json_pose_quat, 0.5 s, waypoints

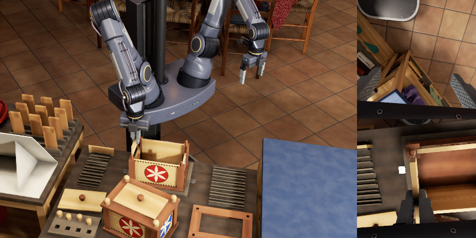R 288 -362 186, 0 0 -100, 75 66 0, 7. L 332 240 282, 0 0 -100, 0 100 0, 110. Base. Camera 1396 -1118 1350, -59 52 -62, 63 77 4
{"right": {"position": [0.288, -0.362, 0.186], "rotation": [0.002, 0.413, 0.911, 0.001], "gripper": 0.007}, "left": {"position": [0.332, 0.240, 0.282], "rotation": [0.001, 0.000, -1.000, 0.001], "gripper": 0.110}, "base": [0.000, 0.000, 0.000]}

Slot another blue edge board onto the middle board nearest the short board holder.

{"right": {"position": [0.288, -0.362, 0.168], "gripper": 0.000}, "left": {"position": [0.332, 0.239, 0.282]}, "base": [0.000, 0.000, 0.001]}
